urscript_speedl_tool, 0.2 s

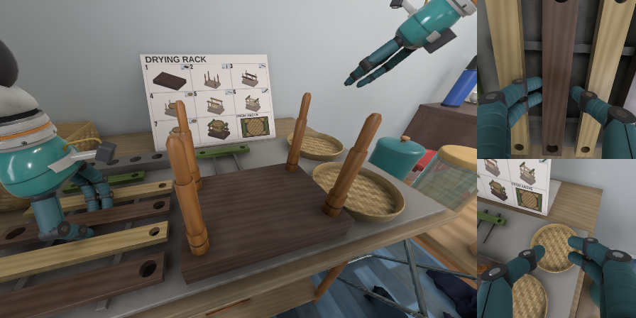R 280 46 418, -38 77 52, 81 0 59, 29, tips 0 -24 146, 12 23 147, -12 23 147. L -250 233 172, 3 100 1, 27 0 -96, 37, tips 0 27 145, 12 -26 146, -12 -26 146. Base. Head -16 33. Camera 264, 0 55 84, 100 0 0

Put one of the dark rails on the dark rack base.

speedl(in_tool([0.000, 0.000, 0.000, 0.00, 0.00, 0.00]), a=5) # right
rq_move(195) # right
set_thumb([0.000, 0.000, 0.000]) # right
set_index([0.000, 0.000, 0.000]) # right
set_middle([0.000, 0.000, 0.000]) # right
speedl(in_tool([0.000, 0.000, 0.000, 0.00, 0.00, 0.00]), a=5) # left
rq_move(191) # left
set_thumb([0.000, -0.018, 0.000]) # left
set_index([0.000, 0.019, 0.000]) # left
set_middle([0.000, 0.012, 0.000]) # left
set_base([0.000, 0.000, 0.00])
set_head([0.00, 0.00])
